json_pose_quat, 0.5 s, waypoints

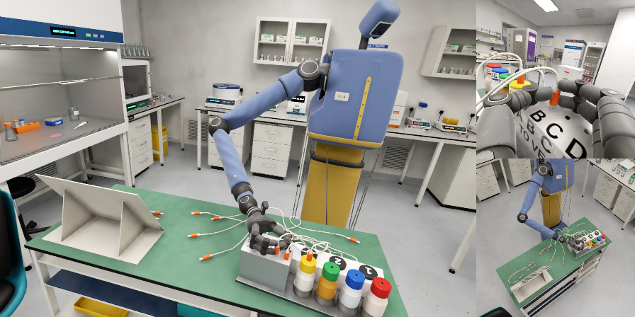R 920 -148 161, 76 65 4, 64 -76 11, 6, tips 0 -16 158, 15 12 160, -15 14 160. Base. Camera 1560 -61 718, -86 -32 -38, -37 93 6
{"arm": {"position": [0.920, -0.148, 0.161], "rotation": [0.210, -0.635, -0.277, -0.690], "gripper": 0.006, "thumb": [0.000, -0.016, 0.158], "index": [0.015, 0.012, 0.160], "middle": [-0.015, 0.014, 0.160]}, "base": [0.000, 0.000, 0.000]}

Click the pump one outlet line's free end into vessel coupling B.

{"arm": {"position": [0.921, -0.148, 0.156], "rotation": [0.210, -0.636, -0.276, -0.689], "gripper": 0.000, "thumb": [0.000, -0.001, 0.149], "index": [0.015, 0.000, 0.153], "middle": [-0.015, 0.001, 0.153]}}
